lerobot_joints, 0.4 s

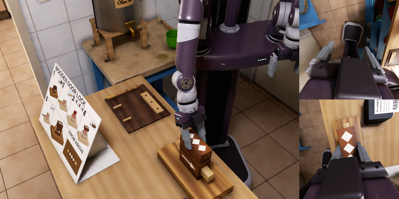R joints 22 13 44 96 68 17 -109, 470 -293 185, 42 12 -90, 37 -93 5, 50. L joints -22 -11 25 131 0 35 23, 266 103 275, 0 0 -100, 0 -100 0, 94. Torso joints 835. Base. Camera 1126 -513 1012, -73 8 -67, 15 99 -5
{"right_j1.pos": 22.4, "right_j2.pos": 12.9, "right_j3.pos": 44.2, "right_j4.pos": 95.6, "right_j5.pos": 67.7, "right_j6.pos": 16.8, "right_j7.pos": -108.9, "right_grip.pos": 53, "left_j1.pos": -22.5, "left_j2.pos": -11.5, "left_j3.pos": 25.1, "left_j4.pos": 131.4, "left_j5.pos": -0.1, "left_j6.pos": 35.0, "left_j7.pos": 22.6, "left_grip.pos": 100, "t1.pos": 835.4, "forward.pos": 0.0, "left.pos": 0.0, "turn_left.pos": 0.0}

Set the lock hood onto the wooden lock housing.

{"right_j1.pos": 23.3, "right_j2.pos": 17.7, "right_j3.pos": 39.7, "right_j4.pos": 95.6, "right_j5.pos": 63.3, "right_j6.pos": 19.4, "right_j7.pos": -104.5, "right_grip.pos": 42, "left_j1.pos": -22.4, "left_j2.pos": -11.3, "left_j3.pos": 25.1, "left_j4.pos": 131.2, "left_j5.pos": 0.0, "left_j6.pos": 35.1, "left_j7.pos": 22.5, "left_grip.pos": 100, "t1.pos": 835.3, "forward.pos": 0.0, "left.pos": 0.0, "turn_left.pos": 0.0}
